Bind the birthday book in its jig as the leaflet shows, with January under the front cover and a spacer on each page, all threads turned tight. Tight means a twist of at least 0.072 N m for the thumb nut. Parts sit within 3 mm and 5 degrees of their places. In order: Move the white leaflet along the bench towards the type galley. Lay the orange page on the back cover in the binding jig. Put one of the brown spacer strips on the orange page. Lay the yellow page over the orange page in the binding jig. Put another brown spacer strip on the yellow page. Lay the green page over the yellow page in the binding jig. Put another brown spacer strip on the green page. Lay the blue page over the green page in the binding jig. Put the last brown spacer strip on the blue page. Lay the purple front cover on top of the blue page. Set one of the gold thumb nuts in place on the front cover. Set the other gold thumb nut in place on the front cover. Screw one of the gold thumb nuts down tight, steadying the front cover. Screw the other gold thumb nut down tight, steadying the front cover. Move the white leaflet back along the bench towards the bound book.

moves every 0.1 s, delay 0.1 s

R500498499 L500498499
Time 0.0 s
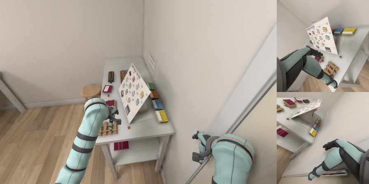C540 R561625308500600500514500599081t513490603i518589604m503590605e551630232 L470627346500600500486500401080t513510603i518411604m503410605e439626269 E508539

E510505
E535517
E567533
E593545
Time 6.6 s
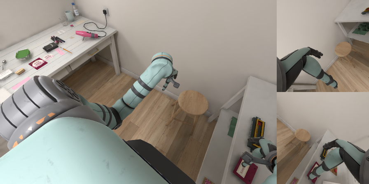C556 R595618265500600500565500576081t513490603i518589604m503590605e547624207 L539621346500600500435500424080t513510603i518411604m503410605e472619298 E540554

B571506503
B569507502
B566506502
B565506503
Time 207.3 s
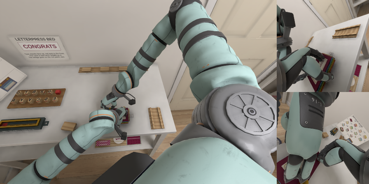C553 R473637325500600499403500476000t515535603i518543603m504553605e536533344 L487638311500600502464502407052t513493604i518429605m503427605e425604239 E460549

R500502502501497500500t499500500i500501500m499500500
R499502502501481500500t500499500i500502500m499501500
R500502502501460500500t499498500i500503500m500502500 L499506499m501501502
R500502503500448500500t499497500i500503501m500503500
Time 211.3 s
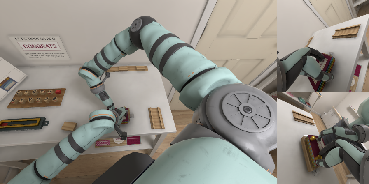C553 R472638326500600500547500412013t512526605i518552605m503551605e512546339 L488638311500600502464502407052t513493604i518429605m504427605e425604239 E460549

R502499500500554500500t503523491i499487495m501494497 Lm500500502
R502499499500555500500t504521492m500495498
R502499498499555501500t506520492i499487495m500495498 Lm500499503
R502498498499556501500t509518493i499489496
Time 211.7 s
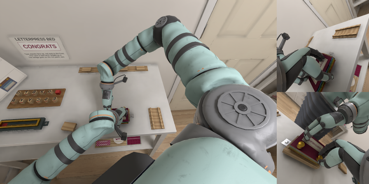C553 R472638326500600501467501405008t506529603i518550605m504550604e532546344 L487638311500600502464502407052t513493604i518429605m504428605e425604238 E460549

R501498498500556500500t512516494i499490496
R501499498500555500500t513514496i499492497 Lm500499502
R500500497499554501500t513512497
R501501498499539501500t507507499i499495499m500497499
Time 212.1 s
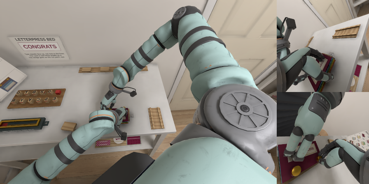C553 R472637326500600500408500461002t508534602i518547604m504550604e537536344 L487638311500600502464502407052t513493604i518429605m503428606e425604239 E460549

R502502499500517500500t506506499i499497499
hold
Rt506504499i499498499
Rt506502500i499499500m500498500
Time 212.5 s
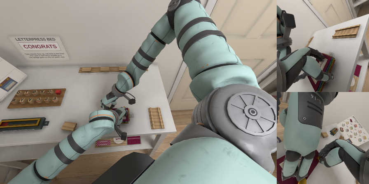C553 R472637326500600500403500475002t507534602i518547604m504550604e535533344 L487638311500600502464502407052t513493604i518429605m504427606e425604239 E460549

R501503499500499500500t506500500i499500500m500499500
R500502499500498500500t505494501i500504500m500502500 Lm500500501
R499503499499482500500t505490502i500508501m500505500
R500503499500460499500t504489502i500509501m500506500e522534506
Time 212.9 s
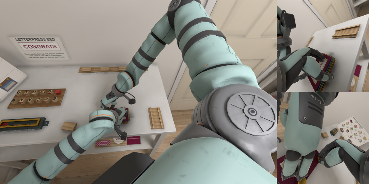C553 R472637326499600500406499465008t509531603i517550604m503552605e537536344 L487638311500600502464502407052t513493604i518429605m503427605e425604239 E460549

R502502502501448499500t505490502i500506501m500504501
R501502502500444500500t504489503e488528501 L499506499
R499500500499444500500t502494501 Lm500500502
R498498499499445500500t500499500
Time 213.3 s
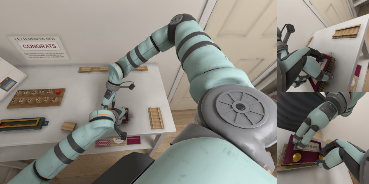C553 R472638326500600500461500408023t514520605i517556605m503556605e534547344 L487638311500600502464502407052t513493604i518429605m503429605e425604238 E460549

R498498499500445500500t499502499
R498498499501444500500
R498499499501444500500 Lm500499502
R498499499501445499500m500498500
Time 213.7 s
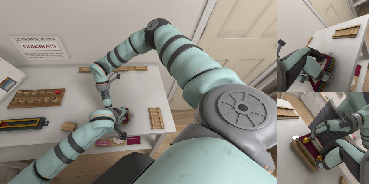C553 R472638326499600500542500409022t513522604i517556605m503556606e515548340 L487638311500600502464502407052t513493604i518429605m503428605e425604239 E460549

R499498499501462499500t500504500i500496500m500494499
hold
R501499500500513500500i500496500m500496500 Lm500499502
R501499500500538500500t500504500i500496500e525504511
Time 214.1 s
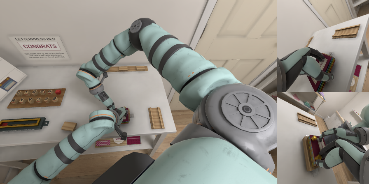C553 R472637326500600500562500422014t513525604i517553605m503551605e510547338 L488638311500600502464502407052t513493604i518429605m504427605e425604239 E460549

R502499501500551500500t500501500i500499500
R502499500500555500500t502515495i500491497m500496498
R502499499499555500500t504527488i499483492m500492495
R502499499499555501500t504527487i499483492m500492495
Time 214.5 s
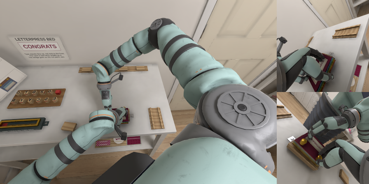C553 R472638326500600501498501400010t512527604i518551605m503549605e523548342 L487638311500600502464502407052t513493604i518429605m504428605e425604239 E460549

R501499498500555501500t505525489i499484493m501492496
R501499498500556500500m501492497e530485502
R500500498499555500500t510521491i499486494
R499501497499554501500t507516494i499490496m500492497
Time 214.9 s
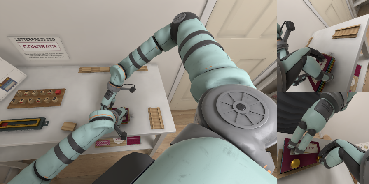C553 R472637326501600501424501435002t507534601i518546603m503550605e539544345 L487638311500600502464502407052t513493604i518429605m503428605e424604239 E460549

R500501498499538501500t507513495i499491497m500493497
R501501500500516500500t507511497i500493498m501494498
Rt507507498i500496498m501495498
Rt507504499i500498499m501497499 Lm500498502
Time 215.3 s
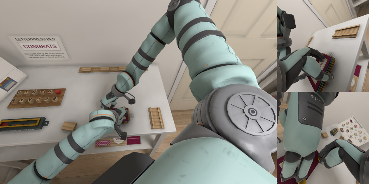C553 R472637326500600500403500475002t507533602i518545604m503549605e534532344 L488638311500600502464502407052t513493604i518429605m504428605e425604239 E460549

R501499500500500500500t506500500i499501500m500498499
hold
Lm499498502
Ri500499500
hold
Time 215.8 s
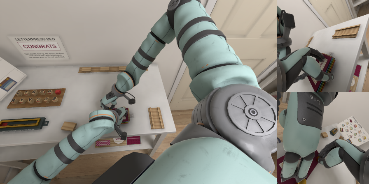C553 R472636326499600500403500475004t511533602i517547604m503550605e534532343 L487638311500600502464502407052t513493604i518429605m504428605e425604239 E460549

R500499500 Lm499497502
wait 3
R500500499 Lm500497503
R501502499t501496501i500504500m500502500
R501503499t501490502i500509501m500507500
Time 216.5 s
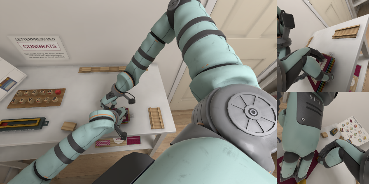C553 R472636326499600500403500475004t512532602i518547604m503550605e534532343 L487638311500600502464502407052t513493604i518429605m503428605e425604239 E460549

Rt501488502i500512501m500509500
Rt501487502i500510501m500508500 Lm500496502
Rt500491501i500505500
Rt500497500m500501500
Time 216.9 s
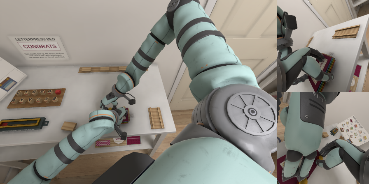C553 R472637326500600500403500475025t513521604i518558605m503558605e534533343 L487638311500600502464502407052t513493604i518429605m504429606e425604239 E460549

hold
Rt500501500 L499506499m499496501
hold
R500496500 Lm499496501
R500490499
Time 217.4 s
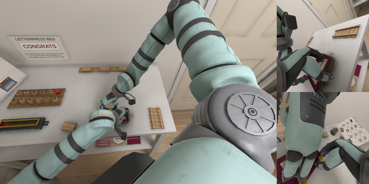C553 R472637326500600500403500475027t513520604i518559605m503559605e534533343 L487638311500600502464502407052t513493604i518429605m503428605e425604239 E460549

R499485499 Lm499495502
R499484500
R499486500
L499506499
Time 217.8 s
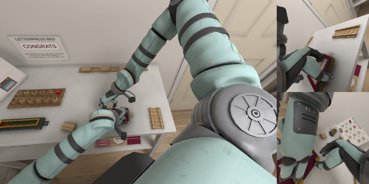C553 R472632326500600500403500475027t513520604i518559605m503559605e535527342 L487638311500600502464502407052t513493604i518429605m503428605e425604239 E460549

hold
Lm500495502
R500499499
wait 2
R500499500e503502501
